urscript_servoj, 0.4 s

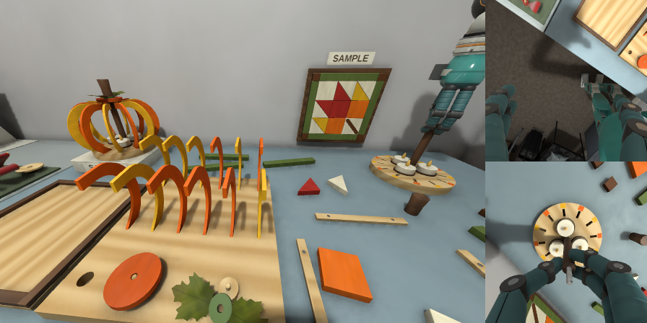R joints 32 109 -43 86 111 -71 -127, 343 -621 120, 0 0 -100, -47 88 0, 4, tips 0 -11 145, 12 11 146, -12 9 145. L joints 107 110 -70 124 -61 101 -49, 299 371 316, 0 0 -100, 0 -100 0, 126, tips 0 75 145, 12 -74 147, -12 -74 147. Torso joints 475. Base. Head -25 29. Camera 190 -39 234, 79 -37 -48, -43 -90 0
servoj([0.5511, 1.8939, -0.7435, 1.4962, 1.9312, -1.2402, -2.2093]) # right
rq_move(247) # right
set_thumb([0.000, -0.011, 0.145]) # right
set_index([0.012, 0.011, 0.146]) # right
set_middle([-0.012, 0.009, 0.145]) # right
servoj([1.8665, 1.9238, -1.2262, 2.1616, -1.0633, 1.7685, -0.8553]) # left
rq_move(0) # left
set_thumb([0.000, 0.075, 0.145]) # left
set_index([0.012, -0.074, 0.147]) # left
set_middle([-0.012, -0.074, 0.147]) # left
set_torso([0.475])
set_base([0.000, 0.000, 0.0000])
set_head([-0.4408, 0.4989])

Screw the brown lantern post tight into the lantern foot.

servoj([0.5426, 1.8950, -0.7428, 1.4988, 1.9337, -1.2341, -1.4988]) # right
rq_move(255) # right
set_thumb([0.000, 0.006, 0.136]) # right
set_index([0.012, -0.001, 0.140]) # right
set_middle([-0.012, -0.001, 0.141]) # right
servoj([1.8672, 1.9234, -1.2254, 2.1611, -1.0629, 1.7693, -0.8548]) # left
